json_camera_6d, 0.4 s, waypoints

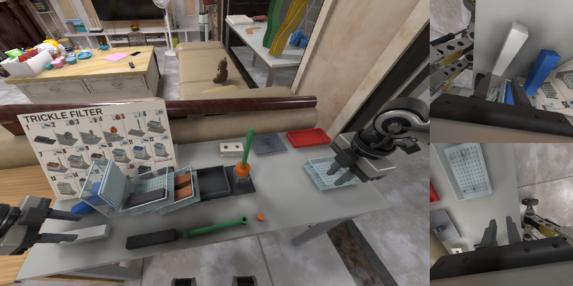R 339 94 445, 0 67 74, 20 72 -66, 22. L -386 231 434, 51 47 72, -31 -68 67, 42. Base. Camera 1312, 0 -68 -74
{"right": {"position": [0.339, 0.094, 0.445], "rotation": [0.980, -0.147, 0.133, 0.199, 0.724, -0.660], "gripper": 0.022}, "left": {"position": [-0.386, 0.231, 0.434], "rotation": [-0.799, 0.567, 0.199, -0.314, -0.677, 0.666], "gripper": 0.042}, "base": [0.000, 0.000, 0.000]}

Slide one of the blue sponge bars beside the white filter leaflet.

{"right": {"position": [0.339, 0.094, 0.445], "rotation": [0.980, -0.148, 0.133, 0.199, 0.724, -0.660], "gripper": 0.022}, "left": {"position": [-0.435, 0.183, 0.471], "rotation": [-0.819, 0.572, 0.037, -0.413, -0.633, 0.655], "gripper": 0.042}, "base": [0.000, 0.000, 0.000]}
